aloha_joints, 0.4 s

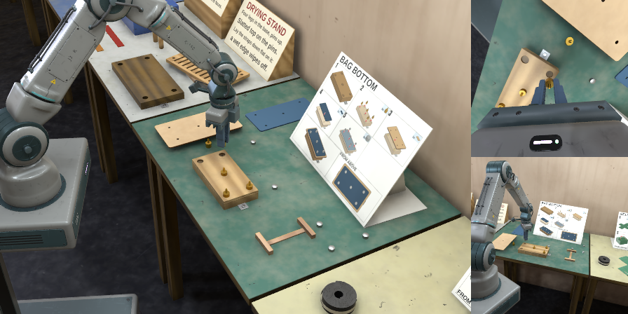R joints -31 37 -12 101 11 43 43, 543 192 80, 0 0 -100, 49 87 0, 16. Torso joints 507. Base. Camera 479 -1217 1090, 6 80 -60, 100 -7 0
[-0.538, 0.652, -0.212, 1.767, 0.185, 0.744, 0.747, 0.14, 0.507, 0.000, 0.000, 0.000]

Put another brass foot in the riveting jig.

[-0.538, 0.658, -0.209, 1.770, 0.187, 0.736, 0.746, 0.00, 0.507, 0.000, 0.000, 0.000]
